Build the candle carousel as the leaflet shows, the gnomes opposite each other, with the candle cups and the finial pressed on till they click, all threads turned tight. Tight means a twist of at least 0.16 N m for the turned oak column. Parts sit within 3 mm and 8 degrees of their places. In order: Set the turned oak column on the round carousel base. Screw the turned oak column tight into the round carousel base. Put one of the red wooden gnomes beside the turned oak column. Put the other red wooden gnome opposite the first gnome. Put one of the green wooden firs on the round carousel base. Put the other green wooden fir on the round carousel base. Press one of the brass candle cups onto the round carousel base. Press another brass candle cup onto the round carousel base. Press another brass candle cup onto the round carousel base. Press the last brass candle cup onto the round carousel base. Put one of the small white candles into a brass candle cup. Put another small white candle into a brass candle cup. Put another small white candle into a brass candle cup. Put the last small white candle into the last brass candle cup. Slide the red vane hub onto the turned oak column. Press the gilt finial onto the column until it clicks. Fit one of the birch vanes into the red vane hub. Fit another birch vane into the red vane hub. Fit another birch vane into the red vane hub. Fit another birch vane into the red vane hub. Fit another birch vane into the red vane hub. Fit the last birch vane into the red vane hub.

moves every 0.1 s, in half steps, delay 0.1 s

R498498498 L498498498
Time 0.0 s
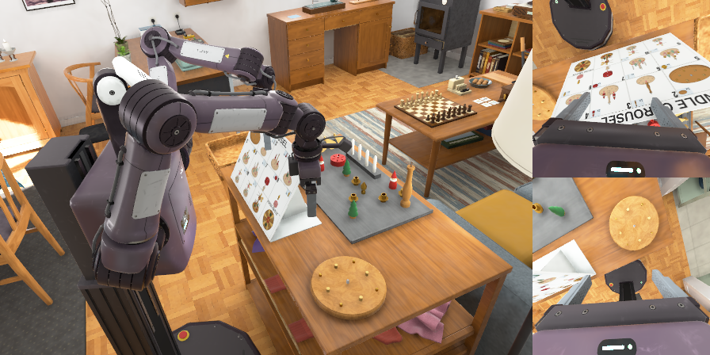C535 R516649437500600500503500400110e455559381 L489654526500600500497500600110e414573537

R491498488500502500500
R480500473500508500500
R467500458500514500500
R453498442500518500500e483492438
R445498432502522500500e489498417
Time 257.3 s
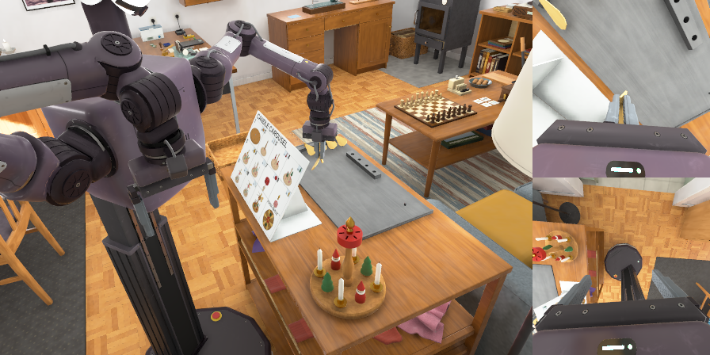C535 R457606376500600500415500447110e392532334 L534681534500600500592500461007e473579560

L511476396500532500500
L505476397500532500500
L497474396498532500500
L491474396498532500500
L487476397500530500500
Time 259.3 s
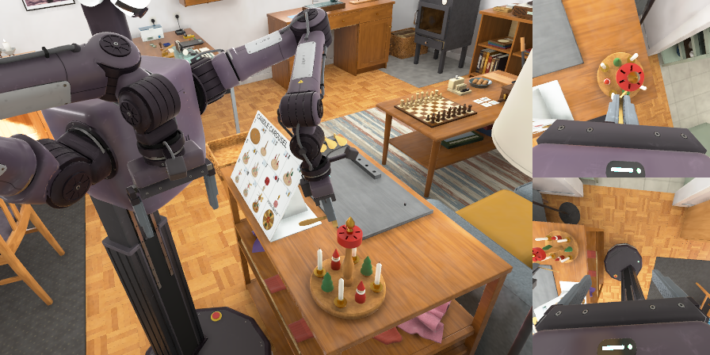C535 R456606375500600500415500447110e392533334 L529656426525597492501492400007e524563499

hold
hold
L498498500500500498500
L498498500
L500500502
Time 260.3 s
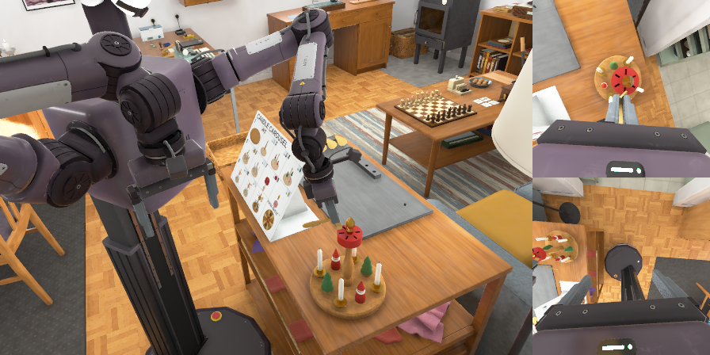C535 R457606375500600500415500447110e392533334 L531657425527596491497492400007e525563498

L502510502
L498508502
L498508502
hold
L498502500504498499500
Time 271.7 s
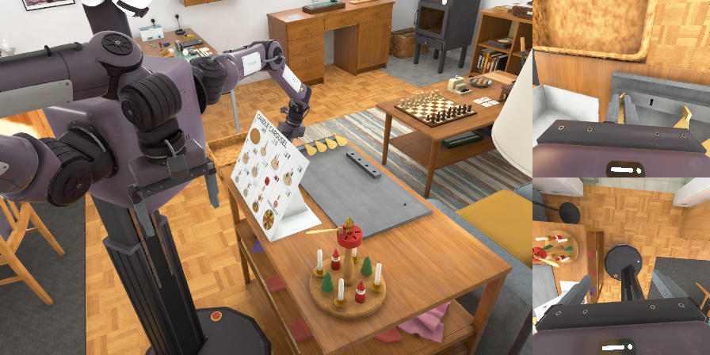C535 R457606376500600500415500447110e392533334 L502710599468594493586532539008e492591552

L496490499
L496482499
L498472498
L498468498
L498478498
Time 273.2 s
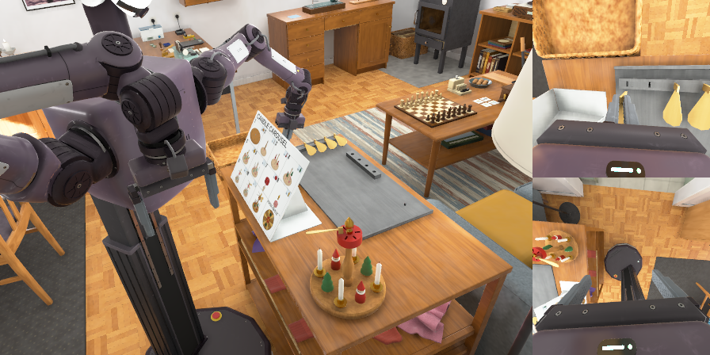C535 R457606376500600500415500447110e392533334 L504698595476597498594524524008e478582558

L524478458499532484500
L524484456499532484500
L524486456497532484500
L523486454495532487500
L523488452495532487500
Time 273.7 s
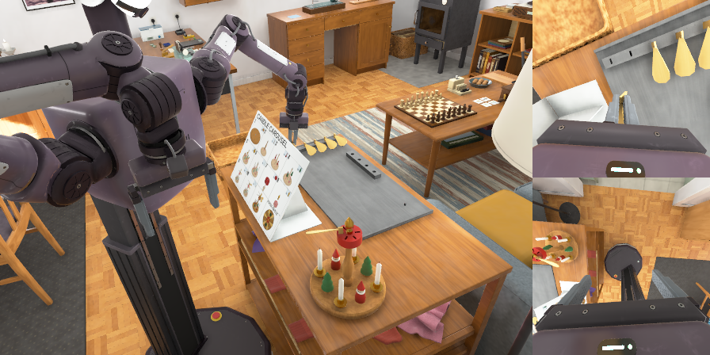C535 R457606376500600500415500447110e392533334 L511693584491600502599509493008e466574561

L523488452496534489500e480494502
L523486452496534491500
L524486450497534495500
L522486448498536498500
L524486448498536498500
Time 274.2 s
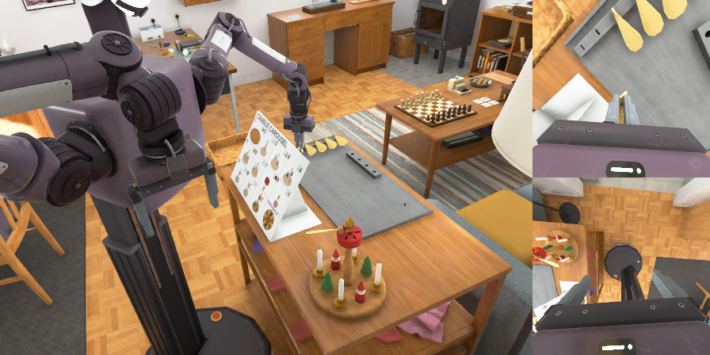C535 R457606376500600500415500447110e392533334 L519690570499600500592500460008e462572561

L522486450500536500500
L520486451500536500500
L522486450500534500500
L522486450500534500500
L522486448500536500500
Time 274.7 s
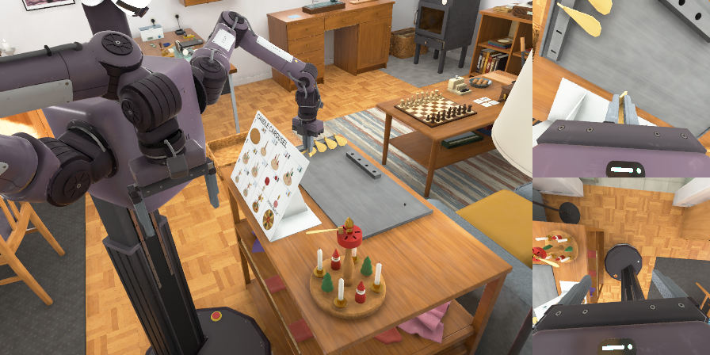C535 R457606376500600500415500447110e392533334 L526686556499600500573500431008e466571560

L522486450500536500500
L522486450500536500500e518514498
L520486451500536500500
L522486448500536500500
L522484450500534500500
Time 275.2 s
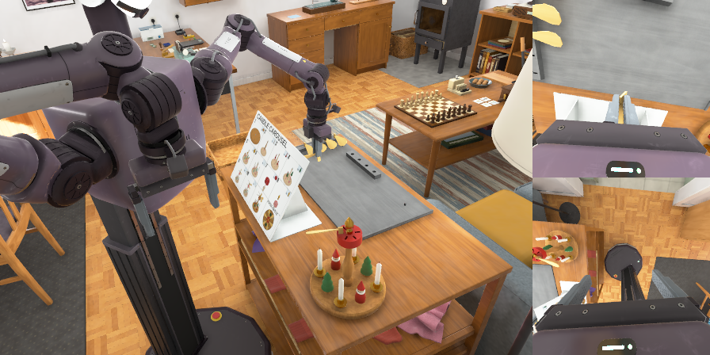C535 R457606376500600500415500447110e392533334 L532683542499600500544500410008e471574560

L522486450500536500500
L520486449500536500500
L518486449500536500500
L518486447500536500500
L516486448500534500500
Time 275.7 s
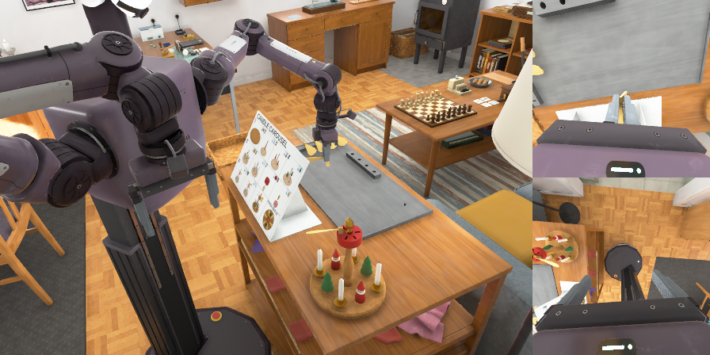C535 R457606376500600500415500447110e392533334 L539679528499600500511500401008e479577558

L516484448500534500500
L513484446498536500500
L509486445498536500500
L507486445500536498500
L507484445500536498500
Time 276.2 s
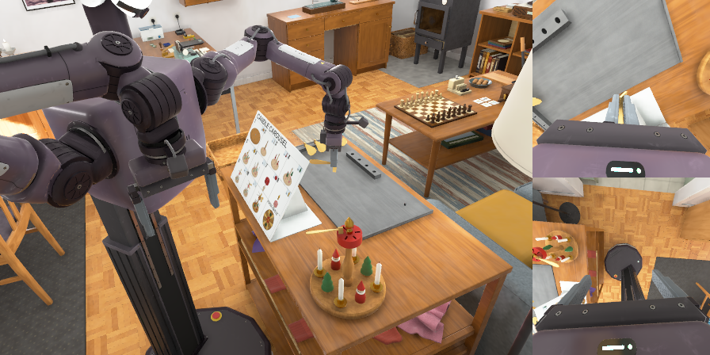C535 R457606376500600500415500447110e392533334 L543675513499600500476500403008e487582555

L505484444500536500500
L503486444500534500500
L501486445500534500500
L500488449500532500500
Re502498502 L500488453500530500500e532508477
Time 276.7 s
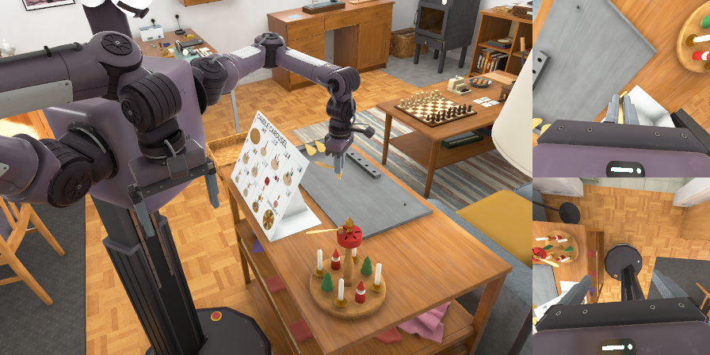C535 R457606376500600500415500447110e392533334 L545672498499600500445500417008e495587550

L500488451500532500500e534498477
Re504498499 L502486449500534500500e537490470
L499486447500534500500e539490470
L501484445500534500500e538490468
L501486445500536500500e538488466
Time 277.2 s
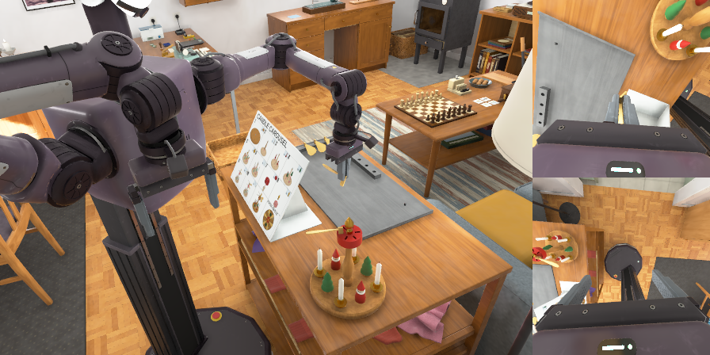C535 R457606376500600500415500447110e392533334 L546668484499600500421500438008e504586543

L503486444500536498500e535486464
L501486445500536500500e535486460
L498486443500536500500e534482458
L500484443500536500500e533478454
L501484445500536500500e531470453
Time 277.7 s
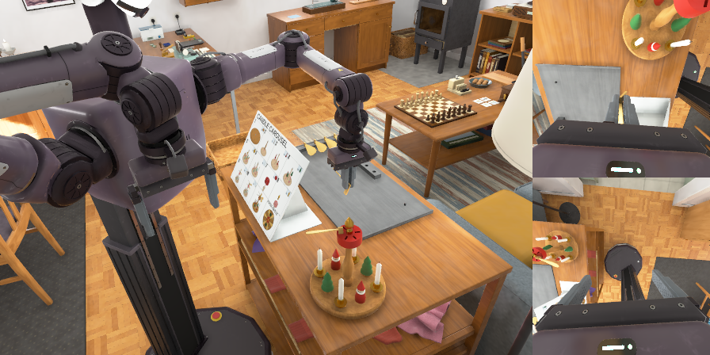C535 R457606376500600500415500447110e392533334 L546665468500600501405500469008e513582533

L501486445498534500500e526464456
L501486445494534501500e520468459
L501486445490534502500e516468460
L499486445488534502500e513470465
L499486447487534505500
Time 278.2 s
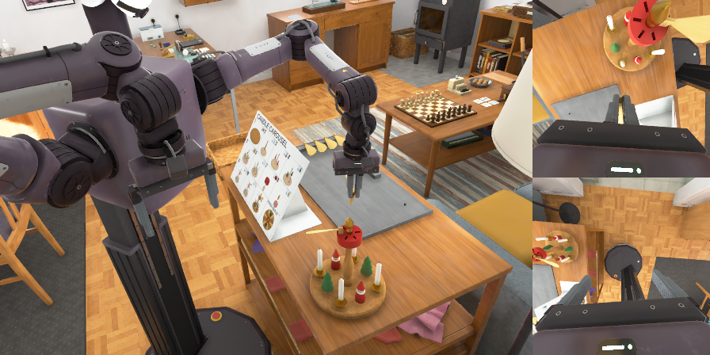C535 R457605375500600500415500447110e392533334 L547661453498600496400498503008e520573521

L497486447487532507500
L497486447485532507500
L497486447485532507500
L498488451486530509500
L497488456488526509500
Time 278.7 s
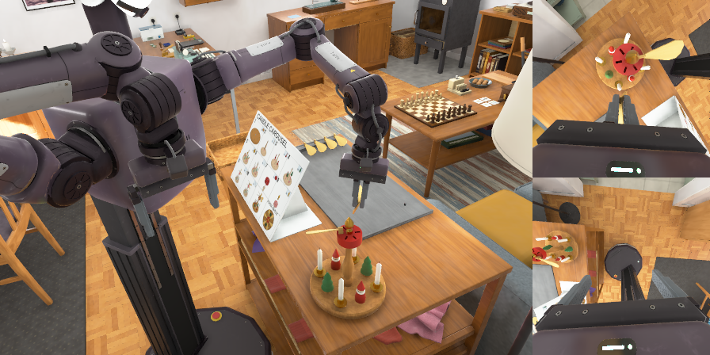C535 R457606375500600500415500447110e392533334 L547658438488598485406494535008e523571513

L497488464489522508500
L497490474493518508500
L497494484495510503500
L496498493498504500500
hold
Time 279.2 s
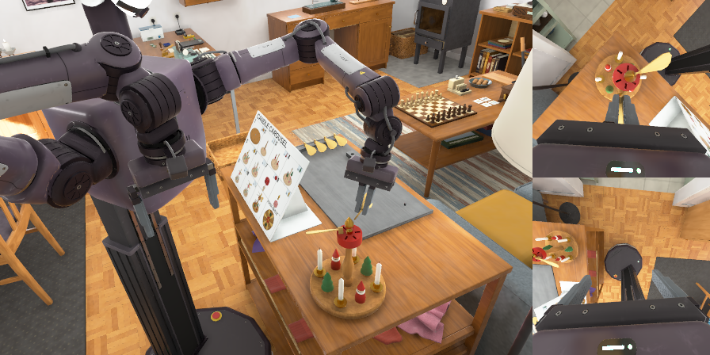C535 R457606375500600500415500447110e392533334 L547656430480596480414492550008e525571507

hold
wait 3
L499500504
hold
hold
hold
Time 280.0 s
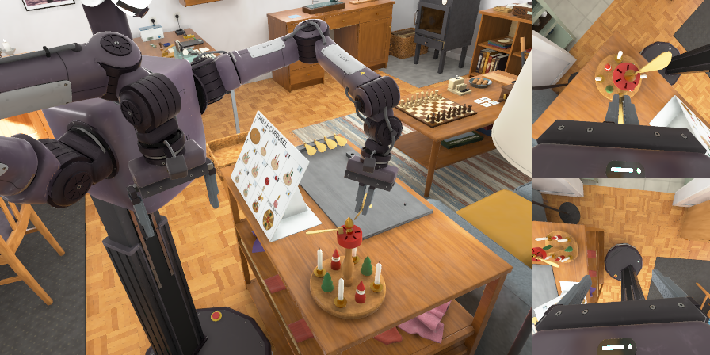C535 R457606375500600500415500447110e392533334 L547656430480596481414492550008e525571507

L492500493500504498500
L487502488499508496500
L487504486501508494500
L487504486501508494500
L490506492499506496500
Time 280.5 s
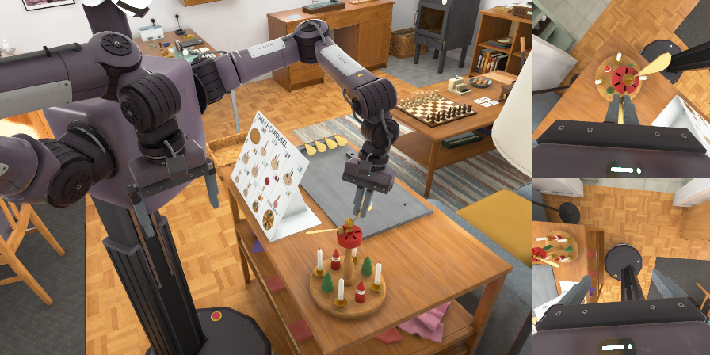C535 R457606375500600500415500447110e392533334 L546657428481597482416494554008e525571505

L493508497500502498500
L498508498
L500508500
L500506502
L498504500500500498500
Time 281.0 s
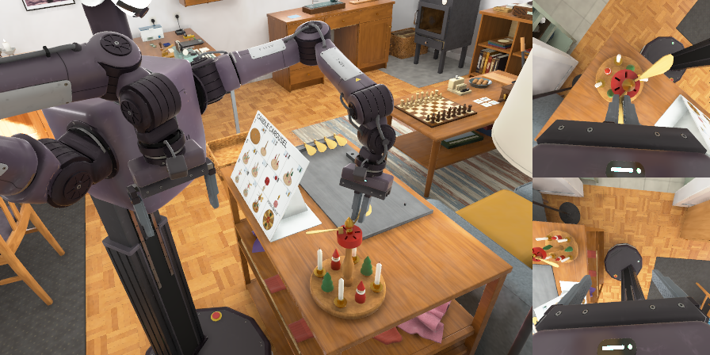C535 R457606375500600500415500447110e392533334 L545660427483597482417495556008e525571504

L496502503494498489500
L497500505490496480500
L495498505488494472500
L493498504489494468500e486500540
L491500504491494465500
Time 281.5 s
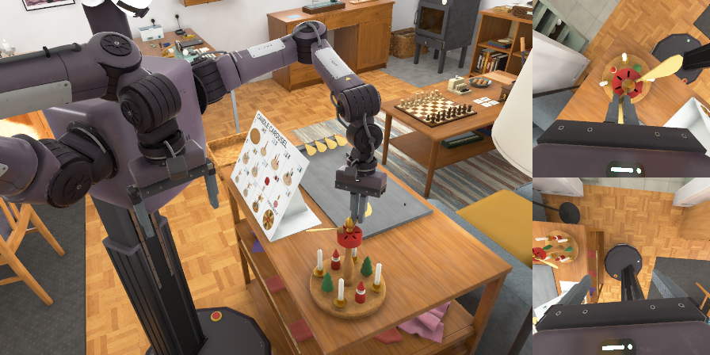C535 R457606375500600500415500447110e392533334 L545661427497597476416511554008e523573512

L492500502493496467500
L492502500497496474500
L494502499500498482500
L496502499502500489500
hold
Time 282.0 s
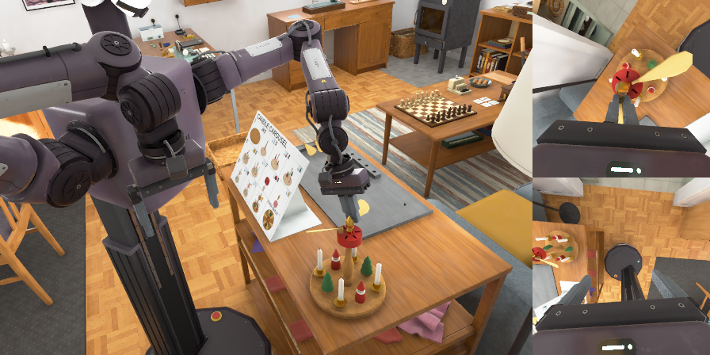C535 R457606375500600500415500447110e392533334 L543661428524593472421536549008e521573518

hold
hold
L498504500502500500500
L498510498
L498512498502500498500
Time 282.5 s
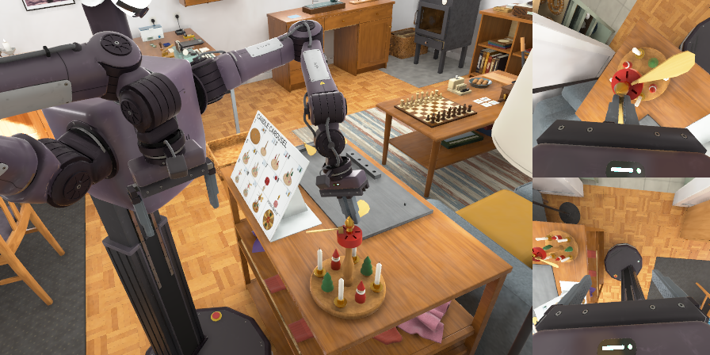C535 R457606376500600500415500447110e392533334 L543662428525593473421536550008e522573517

L498510500
L496506501
hold
hold
hold
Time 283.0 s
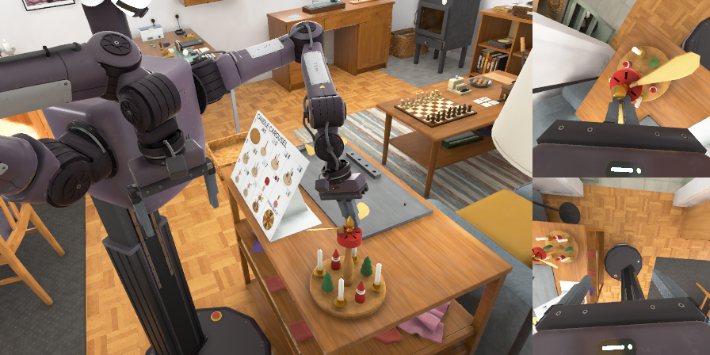C535 R457606376500600500415500447110e392533334 L543664427527592473422537550008e522574516

L496502501500500502506
hold
hold
hold
L498496500
L491478508
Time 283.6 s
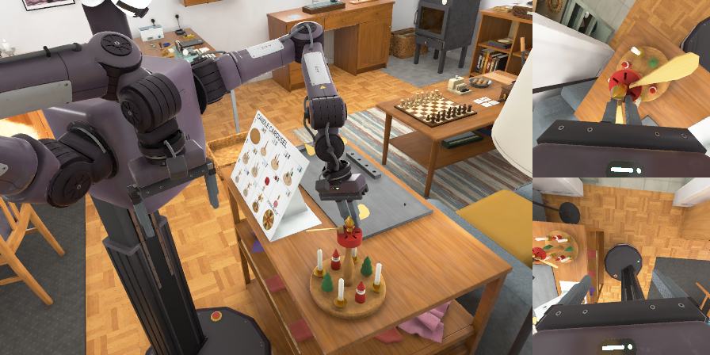C535 R457606375500600500415500447110e392533334 L543664427526593473421536550014e522574516

L487456515500498500506
L484444522502492502500
L481446528508486507500
L488464539510478510500
L498482549511470514500e495484503
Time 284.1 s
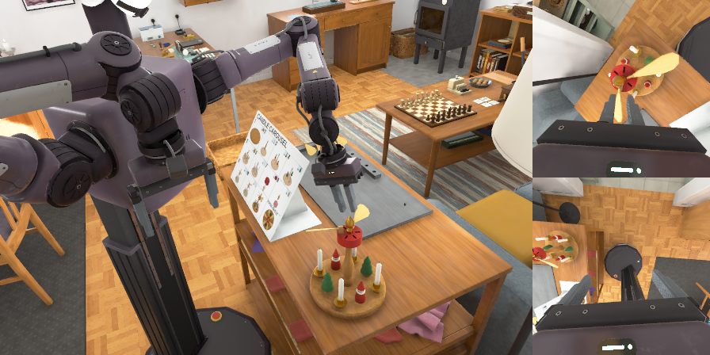C535 R456606376500600500415500447110e392533334 L540653432525594477418534546020e520570520

L503496553509468514500e493490508
L505504554509468514500
L504510556509468514500
L503510554507468515500e492492512
L505512554505468515500e490490512
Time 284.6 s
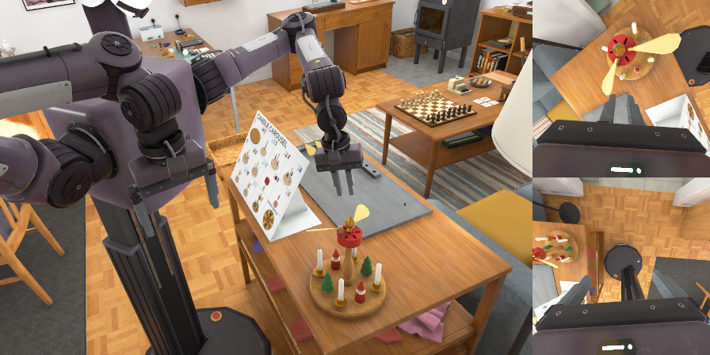C535 R457606375500600500415500447110e392533334 L540652447517598492404518522020e518569523

L507512552505468513500
L507514552505468513500
L505516554503466514500
L507516554502466512500
L507514554502466508500
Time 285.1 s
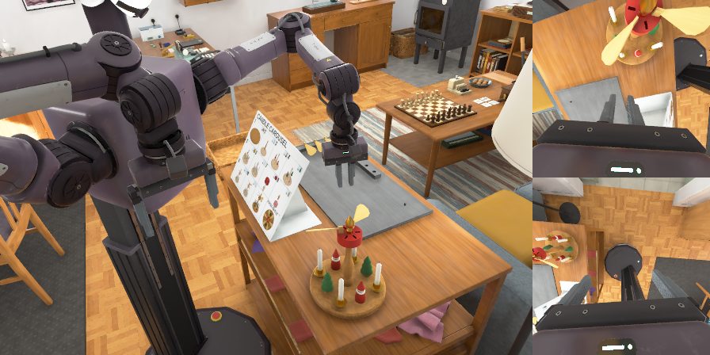C535 R457606375500600500415500447110e392533334 L543657461504600499401504490020e514570529

L507512554501466504500
L509512555500464502500
L509514555500464500500
L509516555500464500500
L509514555500464500500
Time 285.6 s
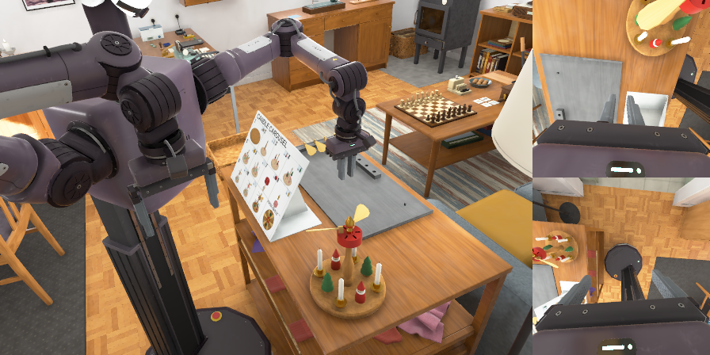C535 R457606376500600500415500447110e392533334 L546661477500600500410499457020e509576538

L509514553500464500500
L511514553502464500500
L511514555502464498500
L509512555500464498500
L509512553500466500500
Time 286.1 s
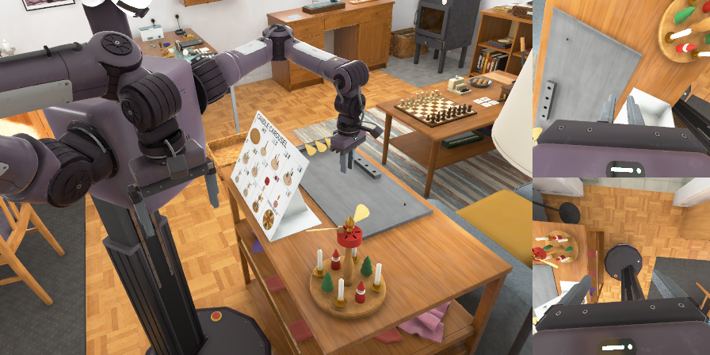C535 R457606376500600500415500447110e392533334 L550666492500600500430500429020e501581545

L509514555502466500500
L509514555502464500500
L509514553500464500500
L509514553500464500500
L507514554500464500500
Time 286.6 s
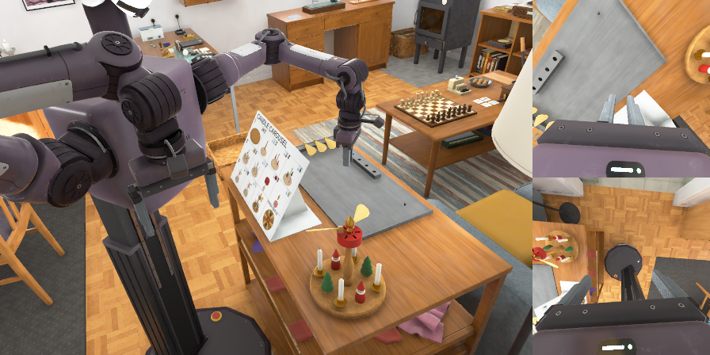C535 R457606376500600500415500447110e392533334 L553670508500600500458499409020e495584550

L505514554502464498500
L501514555502464498500
L499512555500466500500
L497512556500466500500
L495514556502464500500
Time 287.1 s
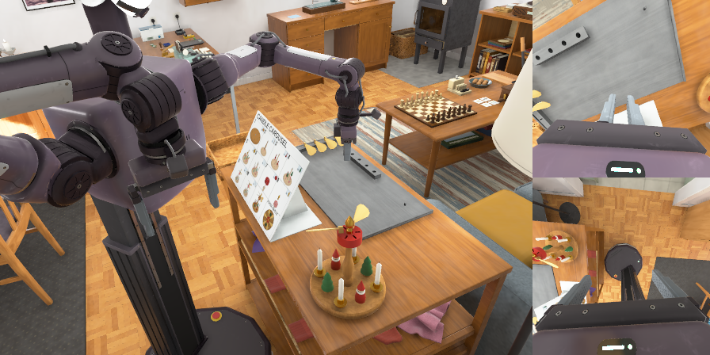C535 R457606376500600500415500447110e392533334 L555674523500600499492499400020e490587553

L493514557502464500500
L491514555500464500500
L489512553500464498500
L489512553500464498500
L487514556500464500500
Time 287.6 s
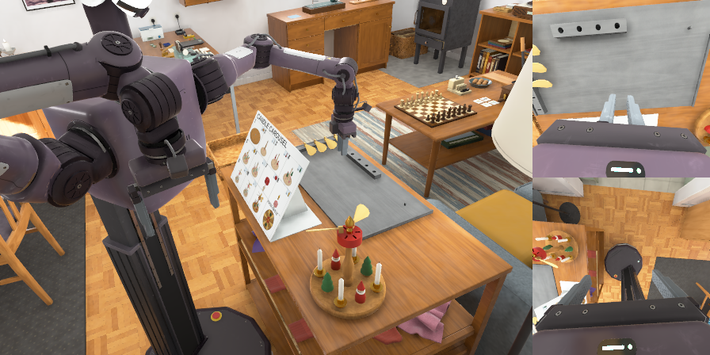C535 R457606376500600500415500447110e392533334 L553679539500600499527499404020e485589556

L487514556502464500500
L489512553502464500500
L489512553500466500500
L487514554500466498500
L487514554499464496500
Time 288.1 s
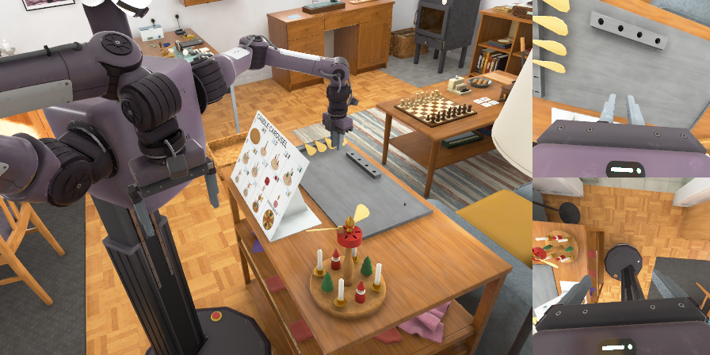C535 R457606376500600500415500447110e392533334 L551683555500600500559500419020e481589557

L486512552497464495500
L488512551494466493500
L490512551494466491500
L492512549493466487500
L492512549495468487500
